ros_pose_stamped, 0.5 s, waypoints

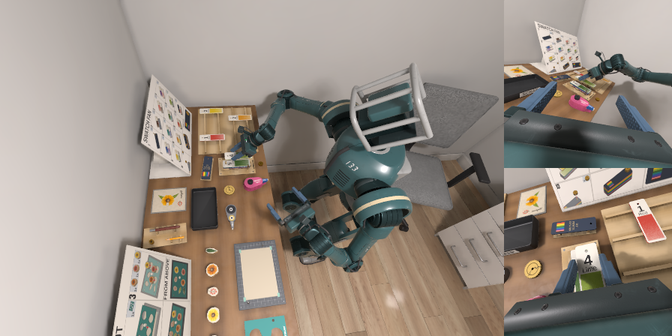R 520 -203 73, 68 0 -73, 0 -100 1, 41. L 361 104 186, 46 -89 -7, -88 -46 9, 110. Base. Camera 585 491 1004, -13 -54 -83, -99 12 7
right_pose: {position: {x: 0.5201, y: -0.2028, z: 0.0726}, orientation: {x: 0.930, y: 0.003, z: 0.366, w: 0.002}}
right_gripper: {position: 0.0407}
left_pose: {position: {x: 0.3608, y: 0.1037, z: 0.1859}, orientation: {x: 0.642, y: -0.351, z: 0.565, w: 0.382}}
left_gripper: {position: 0.1100}
base: {forward: 0.0000, left: 0.0000, turn_left: 0.000}

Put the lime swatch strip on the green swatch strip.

right_pose: {position: {x: 0.5291, y: -0.1810, z: 0.0663}, orientation: {x: 0.930, y: 0.003, z: 0.367, w: 0.001}}
right_gripper: {position: 0.0318}
left_pose: {position: {x: 0.3605, y: 0.1036, z: 0.1861}, orientation: {x: 0.641, y: -0.351, z: 0.565, w: 0.382}}
base: {forward: -0.0002, left: -0.0001, turn_left: 0.000}
